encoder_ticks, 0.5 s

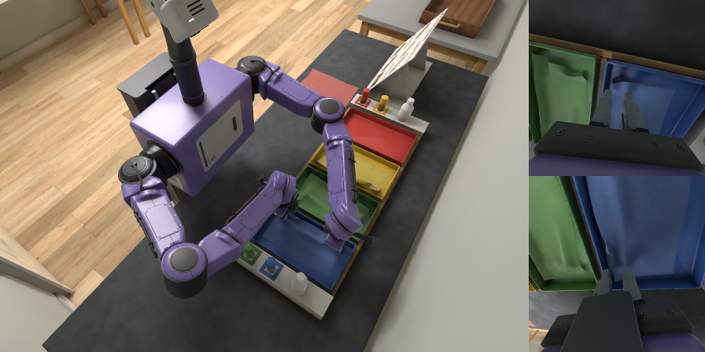R joints 96 30 74 121 -70 -78 113, 366 -6 863, 1 18 -98, -1 -98 -18, 23. L joints 87 2 85 62 48 113 23, 554 -7 864, 0 17 -98, -1 -98 -17, 22. Torso joints 709. Base. Camera 600 -436 1800, -33 45 -83, 83 56 -3
3145,2394,2895,3421,1256,1159,3330,23,3036,2075,3011,2752,2590,3330,2305,22,709,0,0,2048

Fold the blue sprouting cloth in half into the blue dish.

3252,2371,2869,3433,1369,1084,3560,27,3030,2078,3091,2740,2595,3328,2473,27,710,0,0,2048
